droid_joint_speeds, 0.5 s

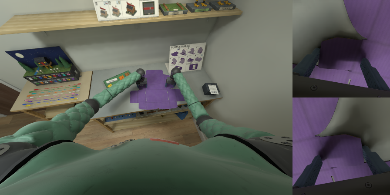R joints 22 20 -20 80 28 -93 15, 788 -289 19, 0 5 -100, 0 -100 -5, 82. L joints 39 17 -58 75 42 -84 46, 788 17 18, 0 -5 -100, 1 -100 5, 83. Torso joints 945. Base. Camera 133 -5 888, 51 -2 -86, -3 -100 0

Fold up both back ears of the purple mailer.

[0.01, -0.03, 0.06, 0.15, 0.10, -0.13, 0.04, 0.27, 0.02, -0.01, 0.07, 0.13, 0.08, -0.07, 0.03, 0.27, 0.000, 0.000, 0.000, 0.000]
